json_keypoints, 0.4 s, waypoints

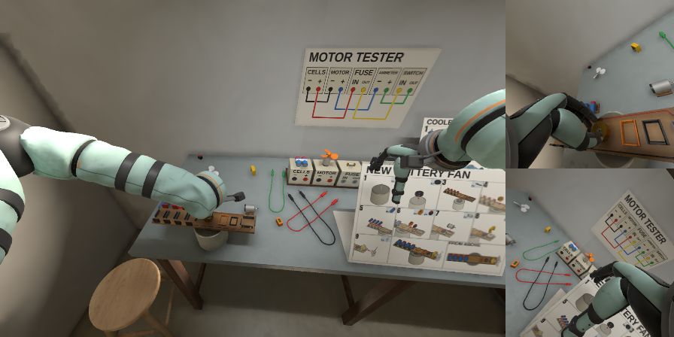R 451 -255 1117, 0 0 -100, 100 1 0, 81, tips 13 -10 103, 18 89 104, 3 90 105. L 458 169 959, 0 0 -100, -82 -57 0, 18, tips 12 -24 105, 18 -55 106, 4 -54 105. Base. Camera 139 7 1396, 77 7 -64, 8 -100 -1
{"right": {"points": [450.7, -254.9, 1237.2, 400.3, -254.9, 1117.2, 500.9, -254.3, 1117.1], "thumb": [12.7, -10.5, 103.3], "index": [17.8, 89.1, 104.2], "middle": [3.4, 89.7, 105.2]}, "left": {"points": [457.7, 169.4, 1079.0, 442.6, 158.6, 958.9, 473.8, 180.2, 959.1], "thumb": [12.1, -24.1, 104.6], "index": [18.3, -54.8, 105.6], "middle": [3.6, -54.5, 105.1]}, "base": [0.0, 0.0, 0.000]}

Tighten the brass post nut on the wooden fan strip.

{"right": {"points": [451.2, -255.6, 1236.4, 400.7, -255.6, 1116.5, 501.3, -254.9, 1116.3], "thumb": [12.6, -10.3, 103.3], "index": [17.8, 89.0, 104.3], "middle": [3.4, 89.6, 105.3]}, "left": {"points": [457.1, 168.7, 1069.6, 441.9, 158.1, 949.6, 473.2, 179.9, 949.7], "thumb": [11.6, -24.3, 104.3], "index": [18.6, -54.8, 105.6], "middle": [3.6, -54.6, 105.6]}}
